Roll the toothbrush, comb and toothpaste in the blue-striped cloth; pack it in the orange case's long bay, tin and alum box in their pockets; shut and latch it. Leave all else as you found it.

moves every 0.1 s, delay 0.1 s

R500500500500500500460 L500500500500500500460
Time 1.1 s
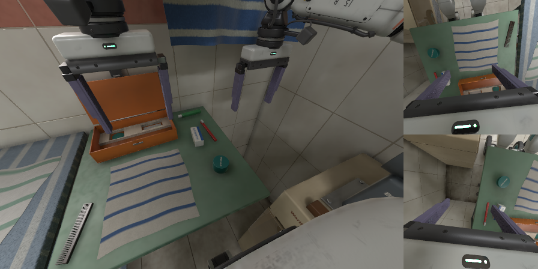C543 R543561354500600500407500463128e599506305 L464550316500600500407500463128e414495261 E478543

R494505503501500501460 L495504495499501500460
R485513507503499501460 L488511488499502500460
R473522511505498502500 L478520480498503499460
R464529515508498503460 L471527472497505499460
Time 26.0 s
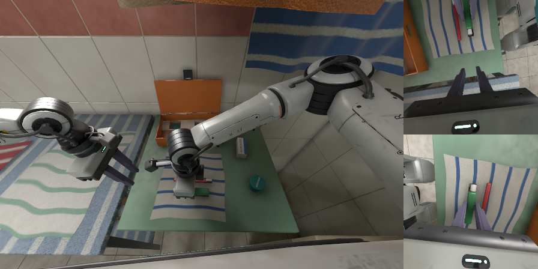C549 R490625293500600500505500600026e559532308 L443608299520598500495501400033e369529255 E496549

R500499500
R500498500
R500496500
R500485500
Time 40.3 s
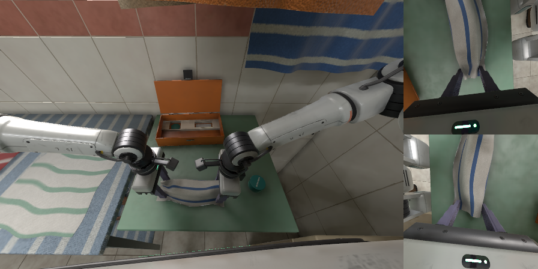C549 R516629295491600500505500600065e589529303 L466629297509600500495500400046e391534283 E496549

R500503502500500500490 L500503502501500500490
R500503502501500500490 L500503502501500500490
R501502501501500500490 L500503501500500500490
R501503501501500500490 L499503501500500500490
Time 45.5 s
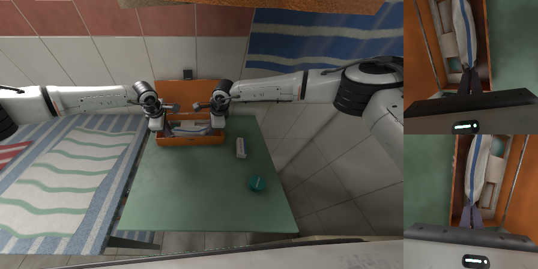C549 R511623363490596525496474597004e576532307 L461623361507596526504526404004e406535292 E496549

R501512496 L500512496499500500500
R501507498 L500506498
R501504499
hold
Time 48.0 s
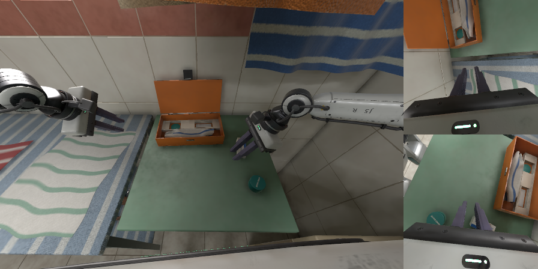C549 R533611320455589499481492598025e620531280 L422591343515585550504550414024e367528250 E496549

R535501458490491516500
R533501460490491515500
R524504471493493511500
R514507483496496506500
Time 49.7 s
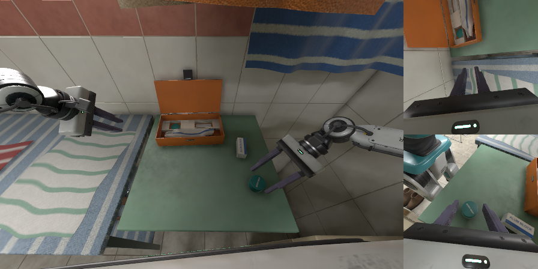C549 R550616299434572477467500594074e633539257 L422591343515585550504550413024e367528249 E496549

R500511500
R500514500
R500515500
R500511500
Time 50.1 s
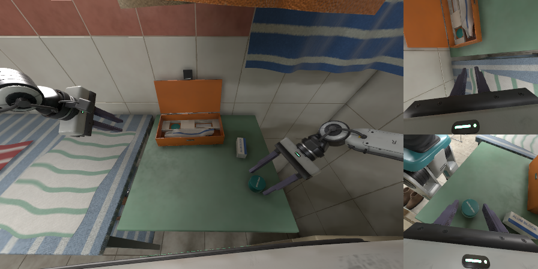C549 R550621299434572477467500594074e633540258 L422591343515585550504550413024e367528249 E496549

R501504500e499498503
hold
hold
R499500501500500499479
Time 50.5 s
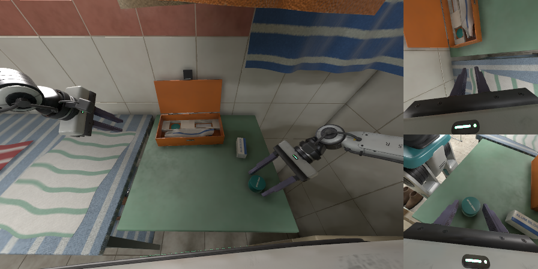C549 R550624299434572477467500594074e632540259 L422591343515585550504550413024e367528249 E496549

hold
R499499501500500500500
R500500501
R500500502500500500496
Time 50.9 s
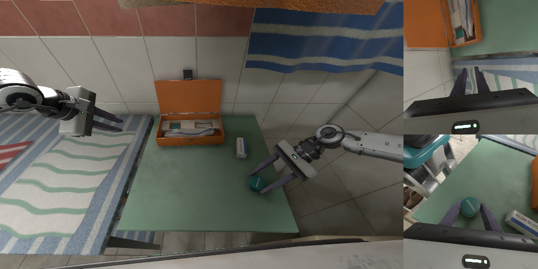C549 R550624299435572477467500594055e632540260 L422591343515585550504550413024e367528249 E496549

hold
hold
R499498501
R499488502500501500500
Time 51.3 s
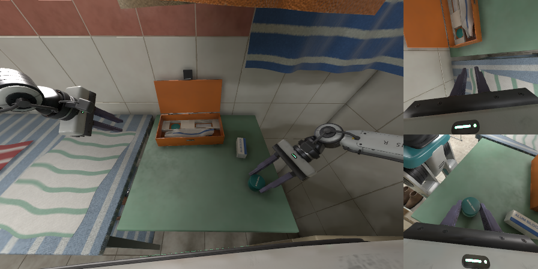C549 R550624300435573477467500594055e632540260 L422591343515585550504550413024e367528249 E496549

R496478504500502500500
R483478515500508498500
R469484527500515496500
R461488535500519495500
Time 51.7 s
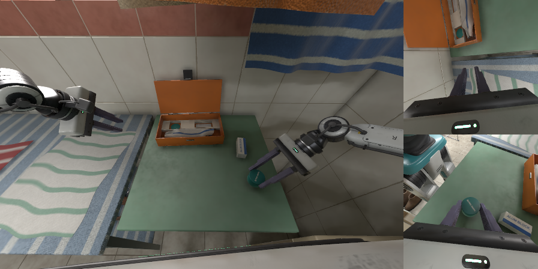C549 R548617302435573480470500595055e632539260 L422591343515585550504550413024e367528249 E496549

R458490538500521494500e484490533
R457491539500522494500
R458491539500522494500
R458491539500522494500
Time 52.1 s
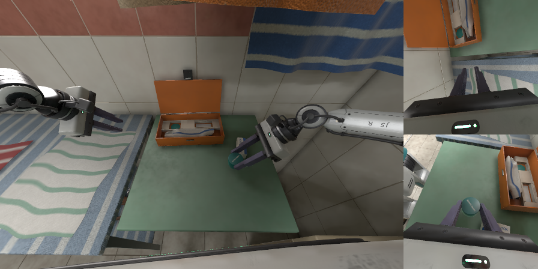C549 R529612319439579500503502600055e625535274 L422591343515585550504550413024e367528249 E496549

R458491539501522494500
R458491539501522496500
R458491540502522498500
R458491540503522500500
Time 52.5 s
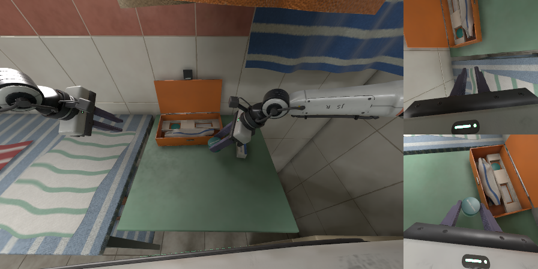C549 R510608336449584519535501594055e608526292 L422591343515585550504550413024e367528249 E496549

R458491540504522503500e452491524
R458491540505523505500
R459491540506523505500
R459491540506522504500
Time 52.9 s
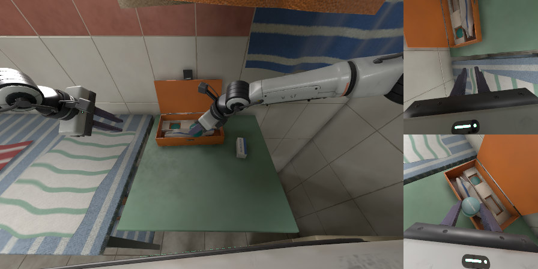C549 R493604351455582536560498580055e587523303 L422591343515585550504550413024e367528249 E496549

R458491540505522504500
R459492539505522504500
R463496536505520504500
R474506527504515503500e454515499
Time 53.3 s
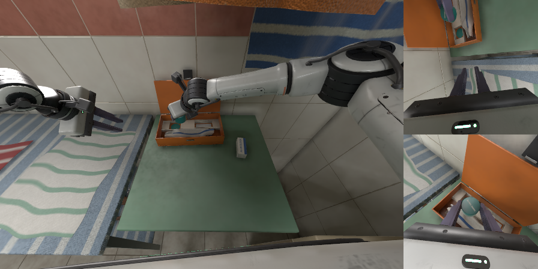C549 R472600371467575557585498552055e562527308 L422591343515585550504550413024e367528249 E496549

R486518516503509502500e470516498
R495530508502504501500e483519499
R500536503
R502530501
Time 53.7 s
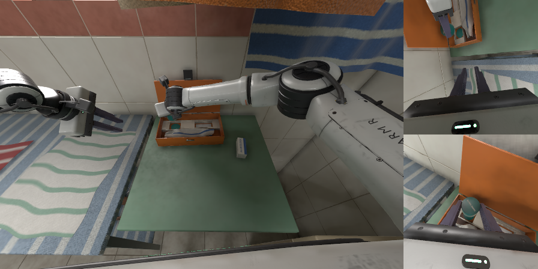C549 R464607379474572564592499538055e547534308 L422591343515585550504550413024e367528249 E496549

R501521500
R501511500
hold
hold
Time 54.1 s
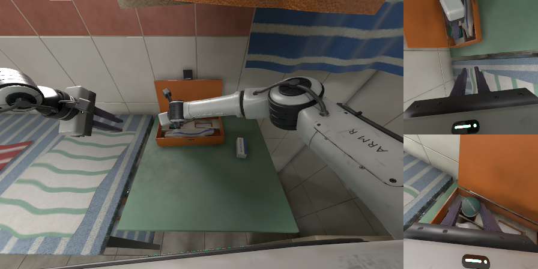C549 R464617379474572564592499538055e546541307 L422591343515585550504550413024e367528249 E496549

hold
hold
R500501501504501505500
R500503502508501510500
R501505500508500509500
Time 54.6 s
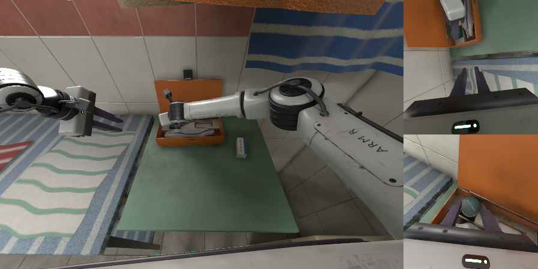C549 R464617379472570566593501538055e547541307 L422591343515585550504550413024e367528249 E496549

R500504499505499506500
R500502498
R502500499
R503500498
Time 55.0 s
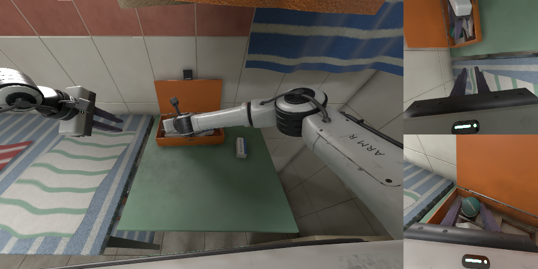C549 R465619379465561571592507539055e552546307 L422591343515585550504550413024e367528249 E496549

R503500497
R501502499497501496500
R499504501494501493500
R498505502493500492500
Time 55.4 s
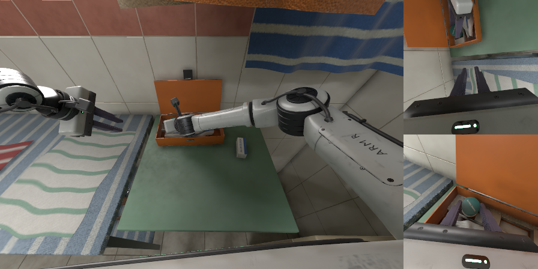C549 R465619378467563570592506538055e552545307 L422591343515585550504550413024e367528249 E496549

R498506501494499493500
R499506500496500496500
R500504500
R499502500
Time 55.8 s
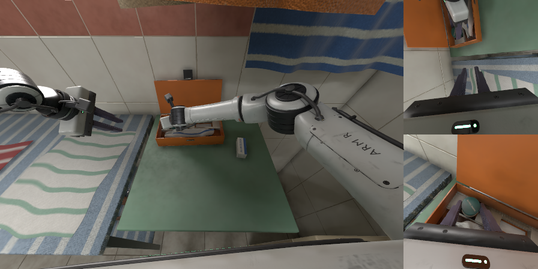C549 R465621379474572565592500538055e545543307 L422591343515585550504550413024e367528249 E496549

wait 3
R500500500500500500531
R500499500
hold
R500498500
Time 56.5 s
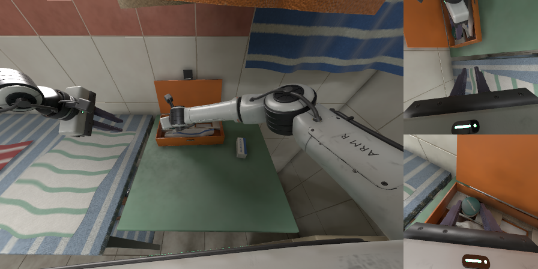C549 R465622379474572564593500538055e545544307 L422591343515585550504550413024e367528249 E496549

R501498500
R501496500e500495501
R500485500e503487501
R501474499500499500500e506482503
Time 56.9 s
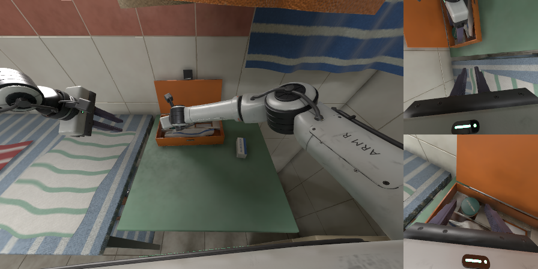C549 R465621379474572564593500537086e545542307 L422591343515585550504550413024e367528249 E496549

R510471495498497496500e512475503 L500500500e500500500
R521475490495494490500
R535484484491491483500
R548494478487488477500
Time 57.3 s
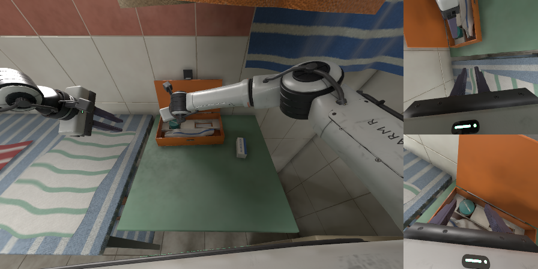C549 R469610376476576561591495542086e550532308 L422591343515585550504550413024e367528249 E496549

R554497475486485475500
R555497474486485475500
R556497473485485475500
R557497474484485475500
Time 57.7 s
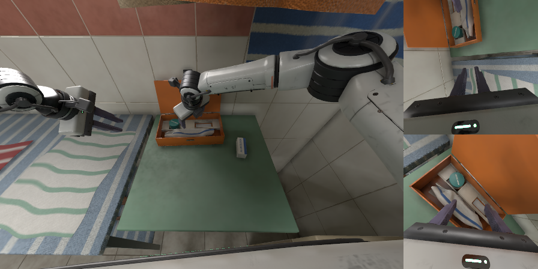C549 R491607366495591542574475562086e559523308 L422591343515585550504550413024e367528249 E496549

R556498474482485477500
R556498474480484479500
R556498474479484480500
R556497474479484481500
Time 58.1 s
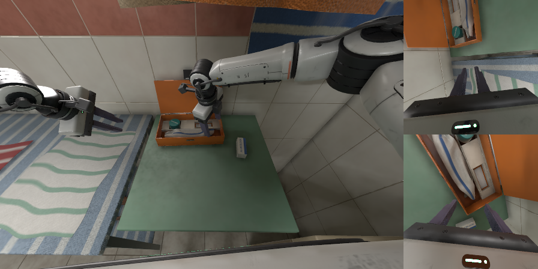C549 R516606355520596520547473584086e565519307 L422591343515585550504550413024e367528249 E496549

R556497474478484481500
R553498476479485482500e503500500
R540505483484489486500
R524513490491494491500
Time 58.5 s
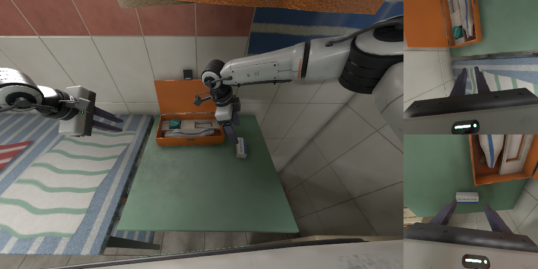C549 R539605344544590498520493598086e569519306 L422591343515585550504550413024e367528249 E496549

R511521495496497496500
R503523498
R500515500
hold
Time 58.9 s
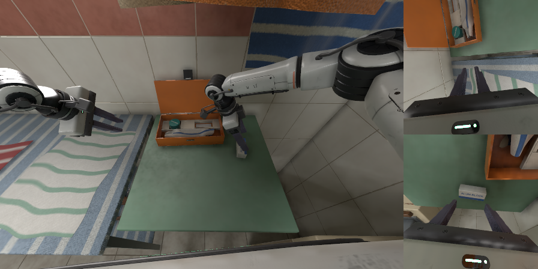C549 R546612341551586493513500599086e569523307 L422591343515585550504550413024e367528249 E496549

hold
hold
R500502500500500500526
R501504500
R501505500
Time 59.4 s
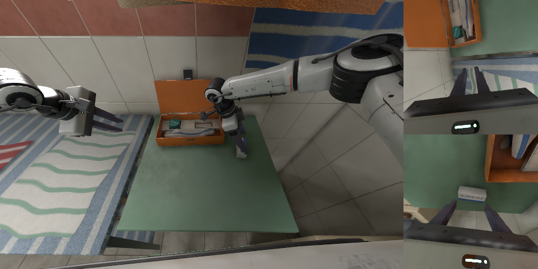C549 R546614341551586493514500599086e568524307 L422591343515585550504550413024e367528249 E496549

R500504500
R500504500
R500505500499500499500
R500508500
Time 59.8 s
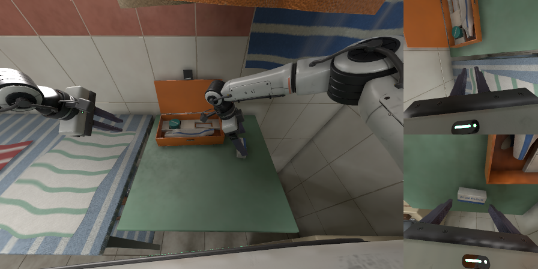C549 R546616341551586493514500599112e568525308 L422591343515585550504550413024e367528249 E496549

R500511500500500500500
R500515500
R500516500
R500510500
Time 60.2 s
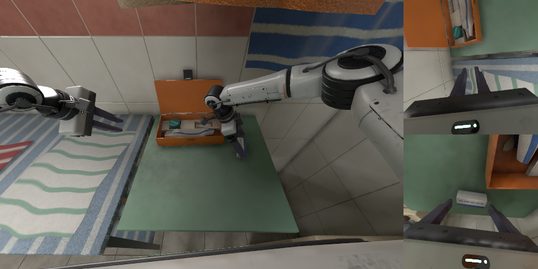C549 R546620341551586493514500599112e567529308 L422591343515585550504550413024e367528249 E496549

hold
hold
R500500500500500500478
R500500501
R500500502
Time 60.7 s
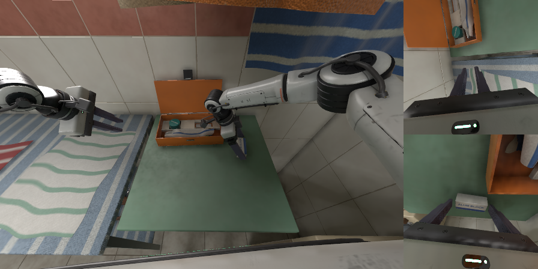C549 R546623341551586493514500599112e566530308 L422591343515585550504550413024e367528249 E496549

hold
R500500501500500500497
R500500501
R500500501
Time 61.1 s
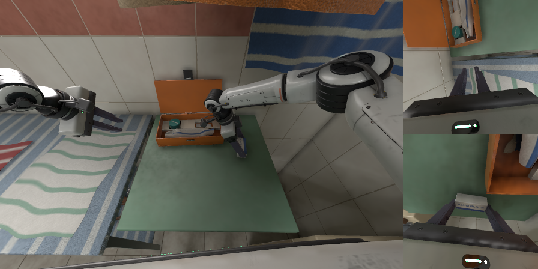C549 R546623341551586493514500599092e566530308 L422591343515585550504550413024e367528249 E496549

R500498501
R500487501
R500474501
R499464501
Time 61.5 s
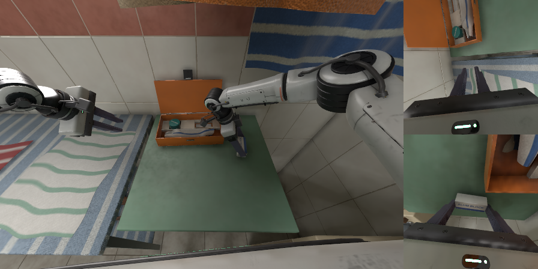C549 R546621342551585493514500599092e566529308 L422591343515585550504550413024e367528249 E496549

R498461502500498501500
R493469506499492502500
R487481512498484504500
R480491518497477506500
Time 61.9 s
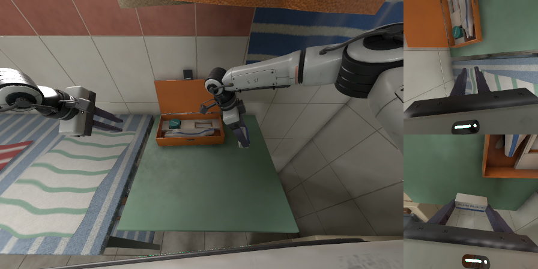C549 R545606343550587495508501600092e569520307 L422591343515585550504550413024e367528249 E496549

R476497521497473508500e498495499
R475500523498472508500e498498500
R474500523498471507500e499500500
R474500522499470505500e498500500
